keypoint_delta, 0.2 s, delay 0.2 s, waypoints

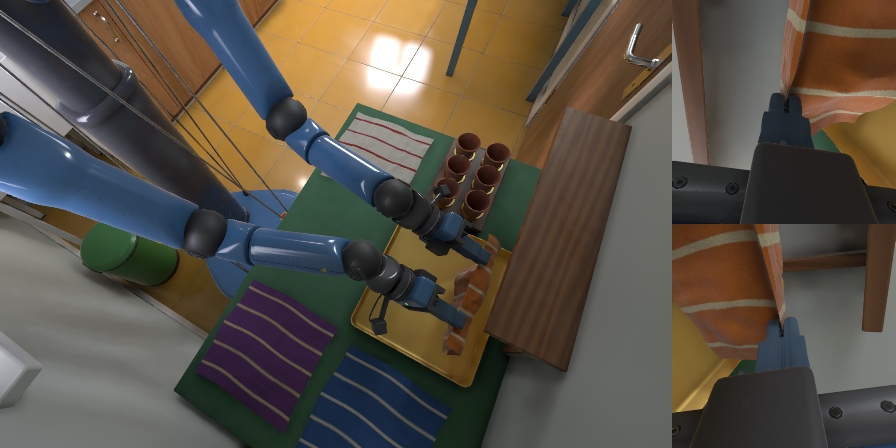R 183 647 58, 81 39 -44, 34 -92 -18, 2. L 250 647 182, 81 39 -44, -34 92 19, 2. Base. Camera 796, -7 92 38, 100 8 0

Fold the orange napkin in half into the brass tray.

R526511485498503501501495499 L528507485494511503498504500 B500500500
